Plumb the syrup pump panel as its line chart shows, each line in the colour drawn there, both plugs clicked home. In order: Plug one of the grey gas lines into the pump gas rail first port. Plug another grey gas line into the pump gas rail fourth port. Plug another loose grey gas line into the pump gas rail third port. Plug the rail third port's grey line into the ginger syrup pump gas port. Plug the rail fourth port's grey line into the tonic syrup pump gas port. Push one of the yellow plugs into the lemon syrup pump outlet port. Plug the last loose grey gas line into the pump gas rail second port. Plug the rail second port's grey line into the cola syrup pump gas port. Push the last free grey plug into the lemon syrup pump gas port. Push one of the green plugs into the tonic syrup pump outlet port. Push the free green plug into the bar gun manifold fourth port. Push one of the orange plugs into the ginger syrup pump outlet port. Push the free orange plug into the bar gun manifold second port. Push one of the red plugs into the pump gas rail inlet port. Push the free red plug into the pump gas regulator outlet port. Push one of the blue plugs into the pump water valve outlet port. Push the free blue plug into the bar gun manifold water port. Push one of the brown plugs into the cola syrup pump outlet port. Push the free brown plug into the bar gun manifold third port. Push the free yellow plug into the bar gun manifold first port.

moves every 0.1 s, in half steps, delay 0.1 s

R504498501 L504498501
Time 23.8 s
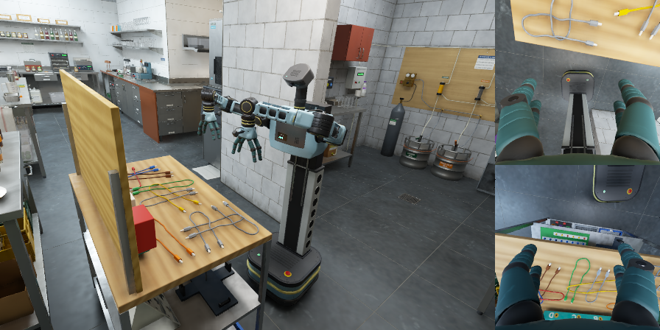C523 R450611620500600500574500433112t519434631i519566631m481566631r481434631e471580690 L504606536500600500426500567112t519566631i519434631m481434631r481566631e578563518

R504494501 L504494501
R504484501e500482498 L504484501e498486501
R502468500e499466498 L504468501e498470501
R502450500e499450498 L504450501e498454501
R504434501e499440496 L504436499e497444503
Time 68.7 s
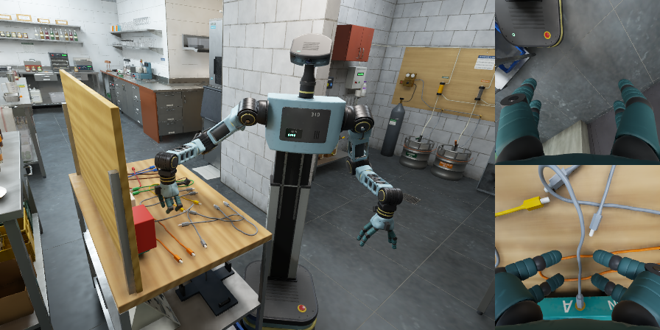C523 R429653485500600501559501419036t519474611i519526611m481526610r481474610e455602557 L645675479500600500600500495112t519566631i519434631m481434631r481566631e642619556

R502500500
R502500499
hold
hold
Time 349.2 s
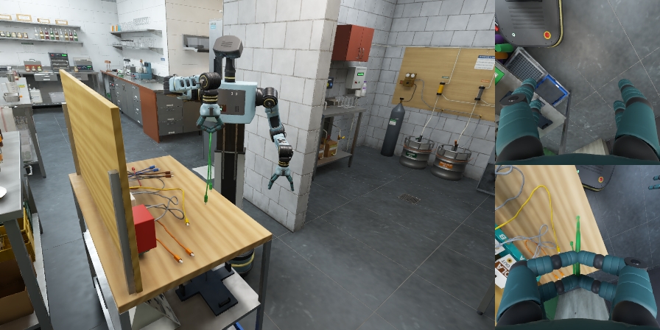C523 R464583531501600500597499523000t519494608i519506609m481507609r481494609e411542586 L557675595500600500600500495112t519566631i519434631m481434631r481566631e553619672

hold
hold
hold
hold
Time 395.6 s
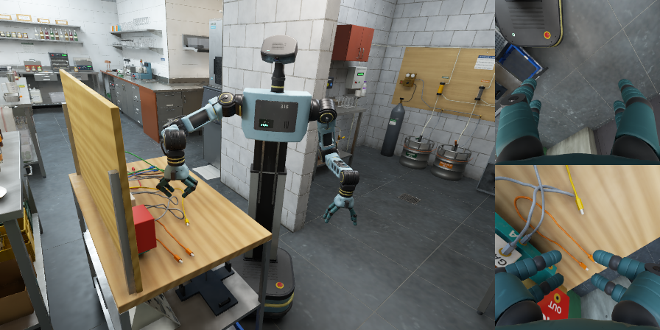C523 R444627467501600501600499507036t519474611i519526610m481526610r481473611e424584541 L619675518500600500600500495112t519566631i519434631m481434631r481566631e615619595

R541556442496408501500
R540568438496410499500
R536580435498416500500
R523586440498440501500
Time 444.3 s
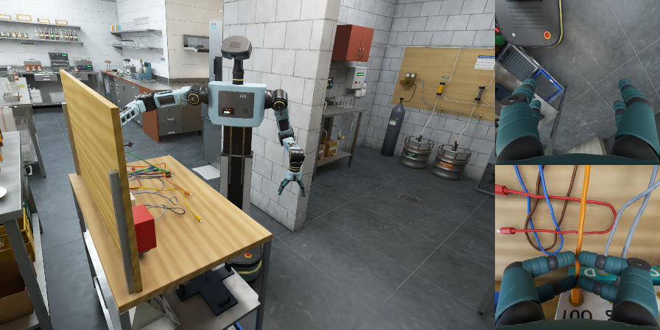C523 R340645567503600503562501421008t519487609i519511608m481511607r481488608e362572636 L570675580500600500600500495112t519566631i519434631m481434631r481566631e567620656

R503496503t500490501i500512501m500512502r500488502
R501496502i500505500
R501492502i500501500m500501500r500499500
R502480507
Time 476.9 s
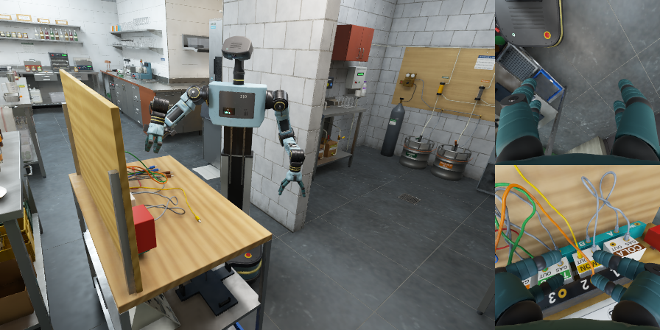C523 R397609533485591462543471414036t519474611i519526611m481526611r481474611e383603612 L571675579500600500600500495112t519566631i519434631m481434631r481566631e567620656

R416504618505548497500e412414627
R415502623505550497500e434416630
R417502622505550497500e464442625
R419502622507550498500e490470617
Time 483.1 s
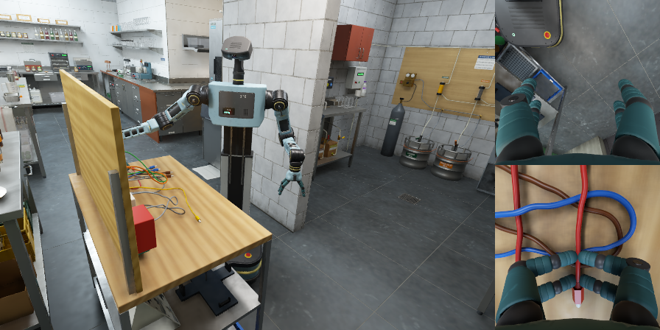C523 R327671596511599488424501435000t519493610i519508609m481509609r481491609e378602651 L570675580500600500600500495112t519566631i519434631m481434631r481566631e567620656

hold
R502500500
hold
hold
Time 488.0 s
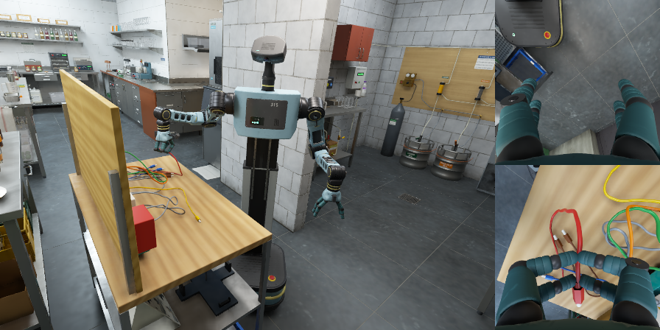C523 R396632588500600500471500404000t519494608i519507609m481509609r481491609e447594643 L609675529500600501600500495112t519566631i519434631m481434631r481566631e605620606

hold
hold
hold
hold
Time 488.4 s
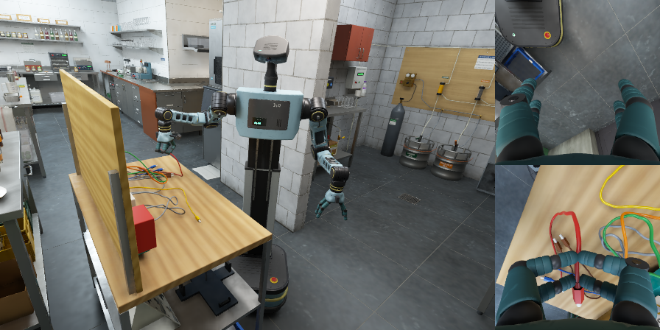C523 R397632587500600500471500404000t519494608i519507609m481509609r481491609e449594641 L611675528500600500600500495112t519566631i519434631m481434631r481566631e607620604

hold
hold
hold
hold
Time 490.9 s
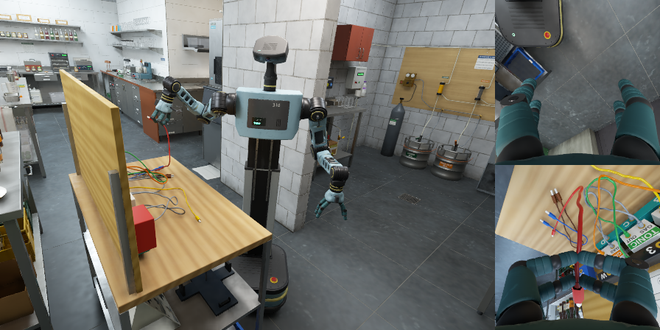C523 R389592588465594494484488402000t519494608i519507609m481509609r481491609e442587641 L611675528500600500600500495112t519566631i519434631m481434631r481566631e607620604

R509496490 B532529500
R513494487501500502500 B540536500
B544539500
R503498497 B545539500
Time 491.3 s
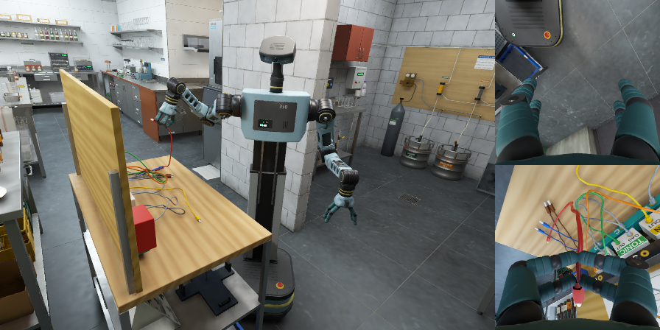C523 R400592575465594494484488402000t519494608i519507609m481509609r481491609e452587629 L621675515500600500600500495112t519566631i519434631m481434631r481566631e618620591

B542537500
B536532500
B526523500
B515513500
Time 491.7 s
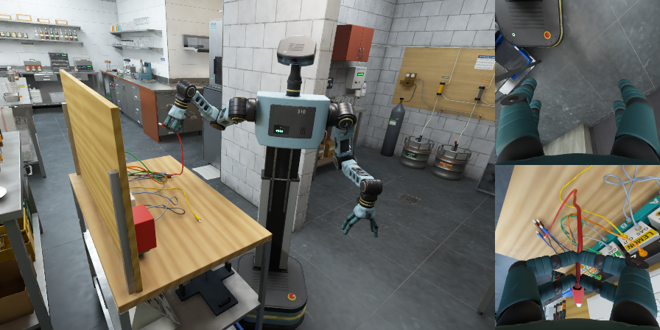C523 R414592558464593495484488402000t519494608i519507609m481509609r481491609e467587611 L635675498500600500600500495112t519566631i519434631m481434631r481566631e632620573

hold
hold
hold
hold
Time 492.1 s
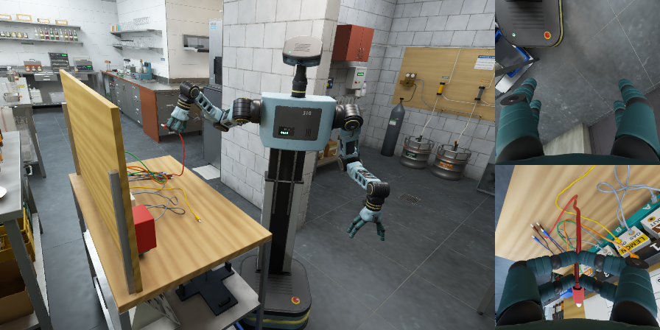C523 R418592553465593494484488402000t519494608i519507609m481509609r481491609e471587607 L639675493500600500600500495112t519566631i519434631m481434631r481566631e635620569

hold
hold
hold
hold
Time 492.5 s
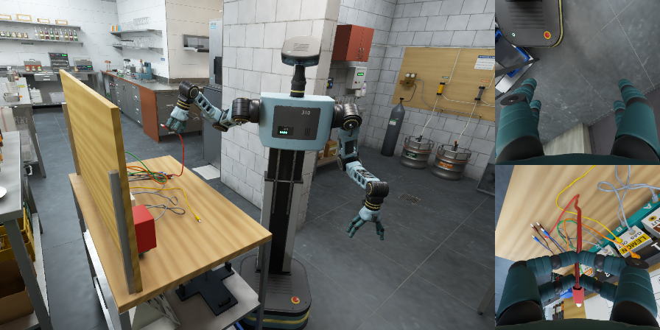C523 R418592553465593494484488402000t519494608i519507609m481509609r481491609e470587607 L639675493500600500600500495112t519566631i519434631m481434631r481566631e635620569

hold
hold
hold
hold
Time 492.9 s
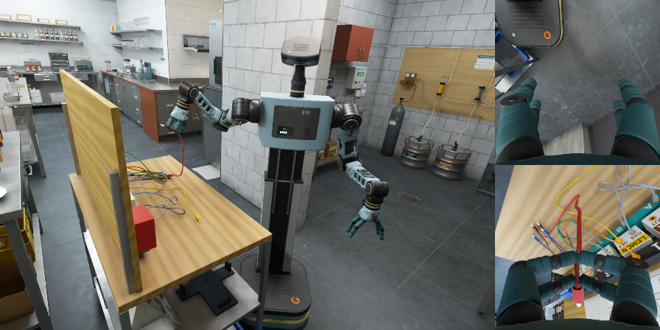C523 R417592553465593494484488402000t519494608i519507609m481509609r481491609e470587607 L639675493500600500600500495112t519566631i519434631m481434631r481566631e635620569

B496506500
B488517500
B480530500
B473540500
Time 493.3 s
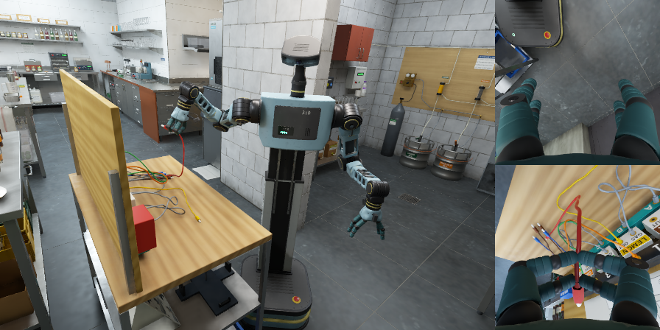C523 R419593553465594495484489402000t519494608i519507609m481509609r481491609e473587608 L641675494501600501600499495112t519566631i519434631m481434631r481566631e638620571

B469546500
B467548500
B468546500
B473540500
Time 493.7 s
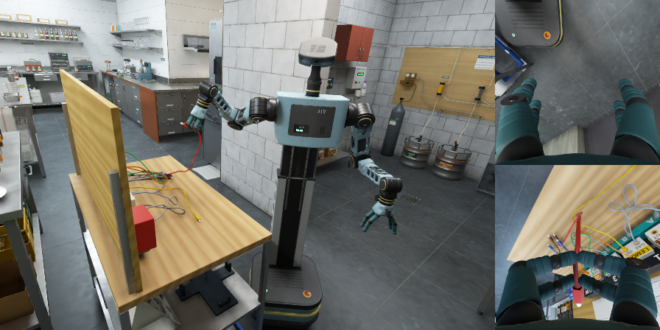C523 R438592565464593494484488402000t519494608i519507609m481509609r481491609e492587620 L658675505500600500600500495112t519566631i519434631m481434631r481566631e657620582

B480530500
B488518500
hold
hold
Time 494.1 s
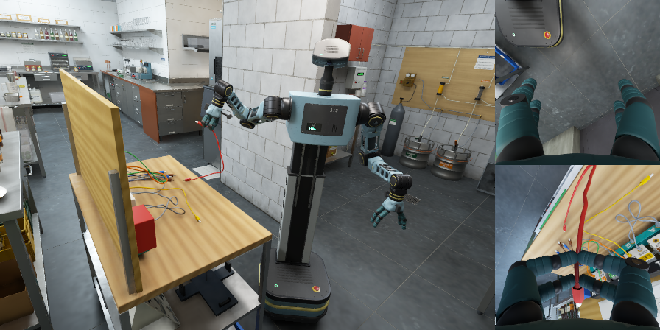C523 R454592575464593494484488402000t519494608i519507609m481509609r481491609e506587628 L675675515500600500600500495112t519566631i519434631m481434631r481566631e670620591

hold
hold
hold
hold
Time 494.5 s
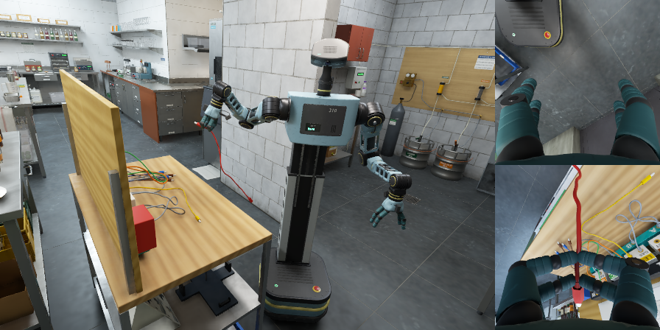C523 R452593574465593494484488402000t519494608i519507609m481509609r481491609e506587628 L674675514500600500600500495112t519566631i519434631m481434631r481566631e671620591

hold
hold
hold
hold
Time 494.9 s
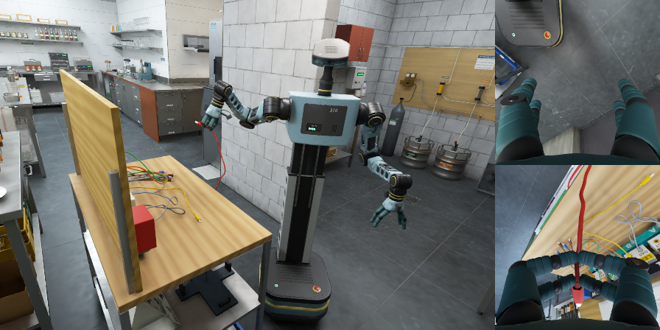C523 R453592575465593494484488402000t519494608i519507609m481509609r481491609e506587628 L674675515500600500600500495112t519566631i519434631m481434631r481566631e671620591

hold
hold
hold
hold
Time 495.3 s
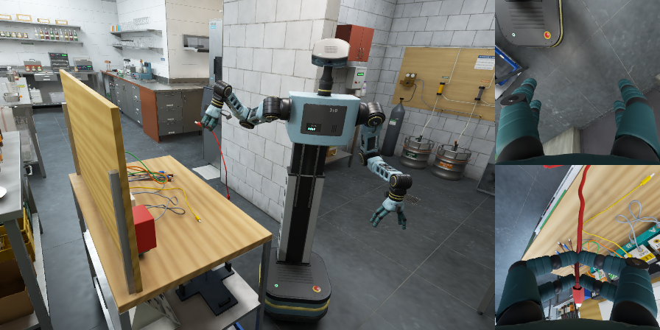C523 R453592575465593494484488402000t519494608i519507609m481509609r481491609e506587628 L674675515500600500600500495112t519566631i519434631m481434631r481566631e671620591

hold
hold
hold
hold
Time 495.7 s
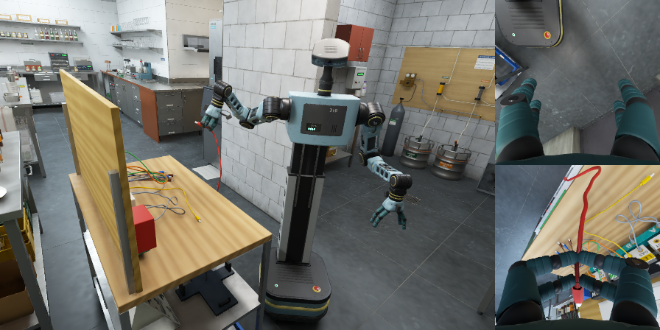C523 R453592574465593494484488402000t519494608i519507609m481509609r481491609e506587628 L674675515500600500600500495112t519566631i519434631m481434631r481566631e671620591

hold
hold
hold
hold
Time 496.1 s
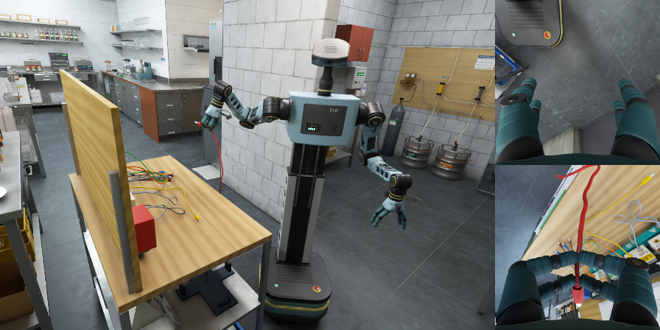C523 R453592574465593494484488402000t519494608i519507609m481509609r481491609e506587628 L674675515500600500600500495112t519566631i519434631m481434631r481566631e671620591

hold
hold
hold
hold
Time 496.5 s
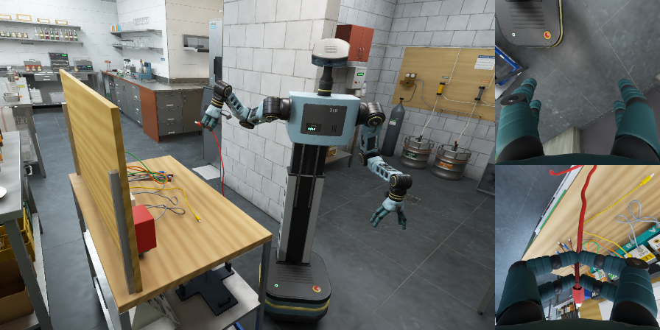C523 R453592574465593494484488402000t519494608i519507609m481509609r481491609e506587628 L674675515500600500600500495112t519566631i519434631m481434631r481566631e671620591

hold
hold
hold
hold
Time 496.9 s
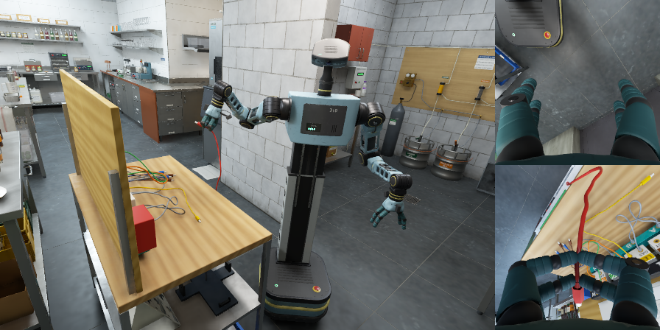C523 R453592574465593494484488402000t519494608i519507609m481509609r481491609e506587628 L674675515500600500600500495112t519566631i519434631m481434631r481566631e671620591

hold
hold
hold
hold
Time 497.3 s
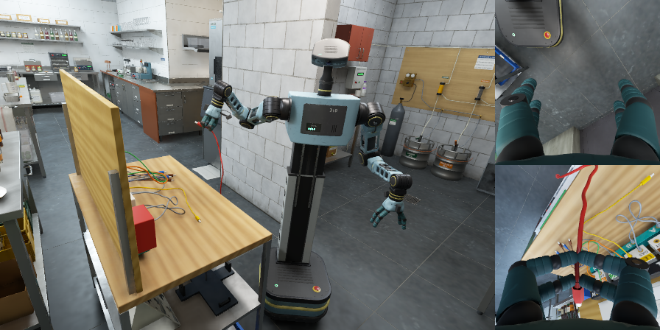C523 R453592574465593494484488402000t519494608i519507609m481509609r481491609e506587628 L674675515500600500600500495112t519566631i519434631m481434631r481566631e671620591

hold
hold
hold
hold
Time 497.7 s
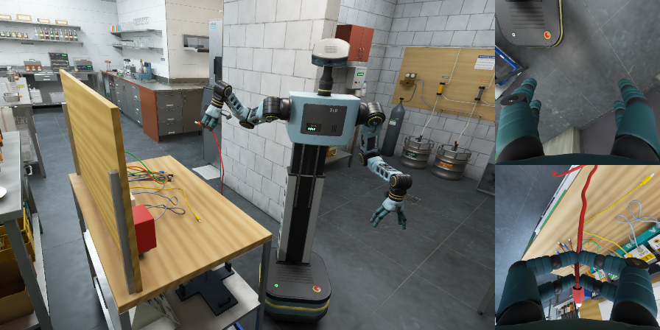C523 R453592574465593494484488402000t519494608i519507609m481509609r481491609e506587628 L674675515500600500600500495112t519566631i519434631m481434631r481566631e671620591

hold
hold
hold
hold
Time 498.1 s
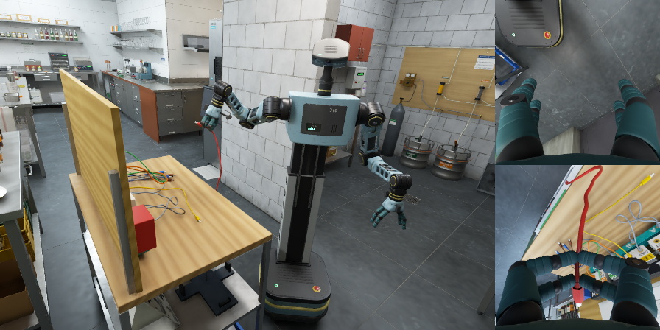C523 R453592574465593494484488402000t519494608i519507609m481509609r481491609e506587628 L674675515500600500600500495112t519566631i519434631m481434631r481566631e671620591

hold
hold
hold
hold
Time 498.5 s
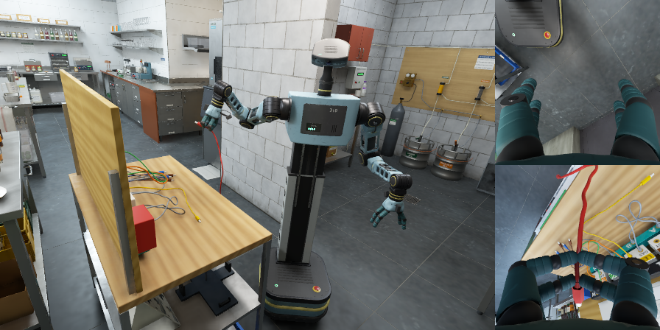C523 R453592574465593494484488402000t519494608i519507609m481509609r481491609e506587628 L674675515500600500600500495112t519566631i519434631m481434631r481566631e671620591

hold
hold
hold
hold
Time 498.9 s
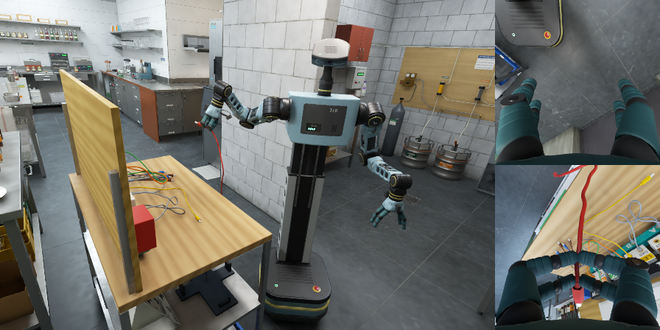C523 R453592574465593494484488402000t519494608i519507609m481509609r481491609e506587628 L674675515500600500600500495112t519566631i519434631m481434631r481566631e671620591

hold
hold
hold
hold
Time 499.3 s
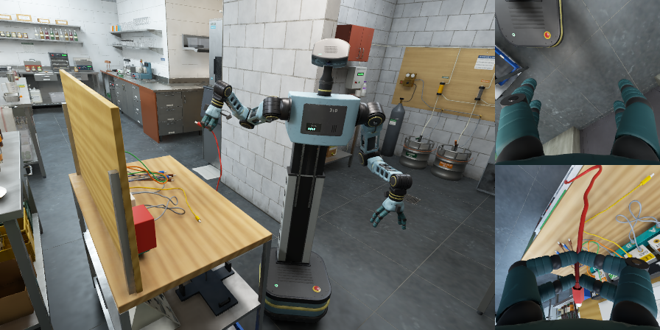C523 R453592574465593494484488402000t519494608i519507609m481509609r481491609e506587628 L674675515500600500600500495112t519566631i519434631m481434631r481566631e671620591

hold
hold
hold
hold
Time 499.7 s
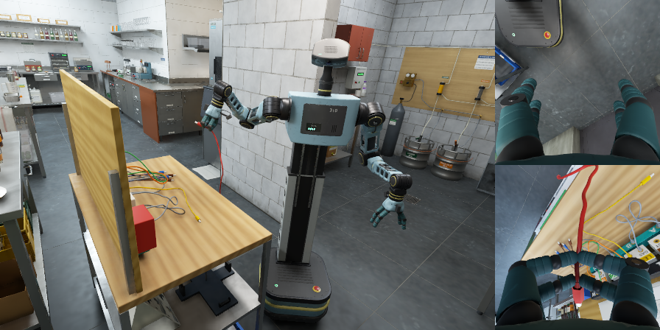C523 R453592574465593494484488402000t519494608i519507609m481509609r481491609e506587628 L674675515500600500600500495112t519566631i519434631m481434631r481566631e671620591

hold
hold
hold
hold
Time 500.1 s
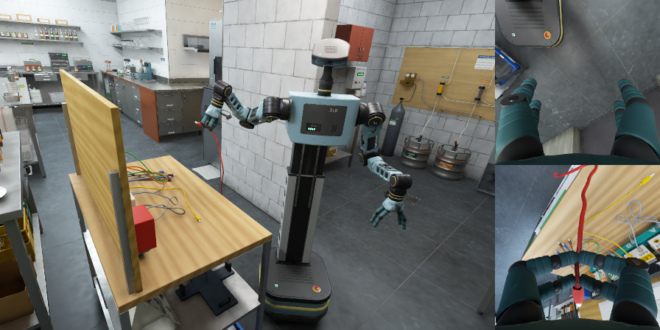C523 R453592574465593494484488402000t519494608i519507609m481509609r481491609e506587628 L674675515500600500600500495112t519566631i519434631m481434631r481566631e671620591

hold
hold
hold
hold
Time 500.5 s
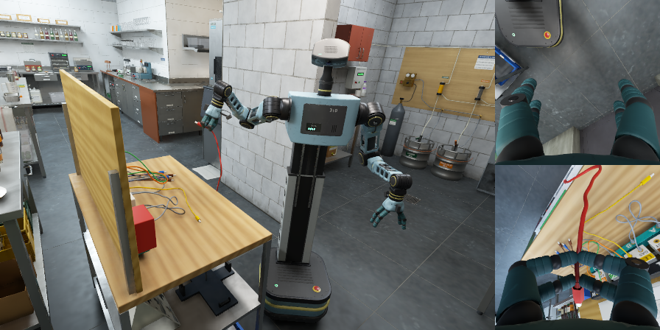C523 R453592574465593494484488402000t519494608i519507609m481509609r481491609e506587628 L674675515500600500600500495112t519566631i519434631m481434631r481566631e671620591

hold
hold
hold
hold
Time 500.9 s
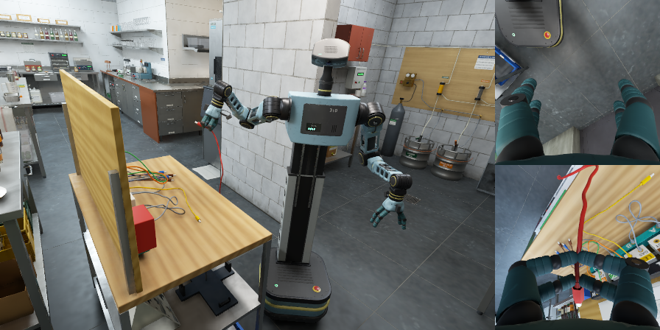C523 R453592574465593494484488402000t519494608i519507609m481509609r481491609e506587628 L674675515500600500600500495112t519566631i519434631m481434631r481566631e671620591

hold
hold
hold
hold
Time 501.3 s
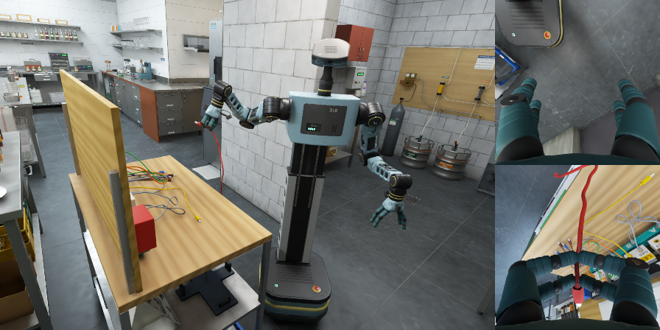C523 R453592574465593494484488402000t519494608i519507609m481509609r481491609e506587628 L674675515500600500600500495112t519566631i519434631m481434631r481566631e671620591

hold
hold
hold
hold
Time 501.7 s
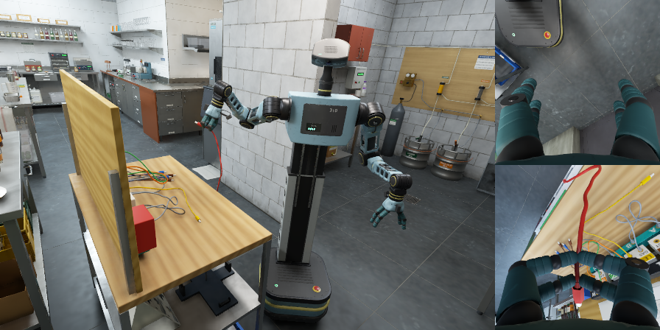C523 R453592574465593494484488402000t519494608i519507609m481509609r481491609e506587628 L674675515500600500600500495112t519566631i519434631m481434631r481566631e671620591

hold
hold
hold
hold
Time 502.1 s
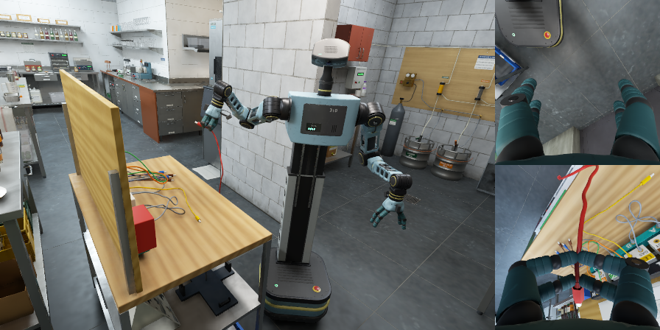C523 R453592574465593494484488402000t519494608i519507609m481509609r481491609e506587628 L674675515500600500600500495112t519566631i519434631m481434631r481566631e671620591

hold
hold
hold
hold
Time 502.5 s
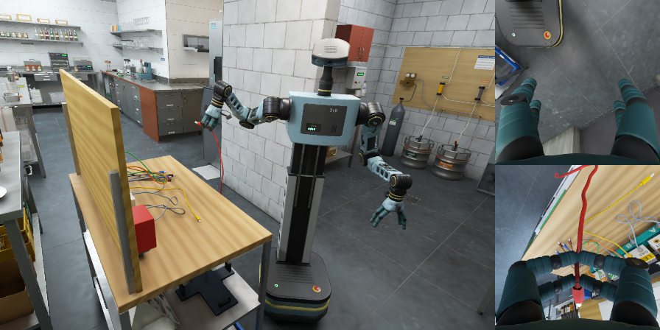C523 R453592574465593494484488402000t519494608i519507609m481509609r481491609e506587628 L674675515500600500600500495112t519566631i519434631m481434631r481566631e671620591

hold
hold
hold
hold
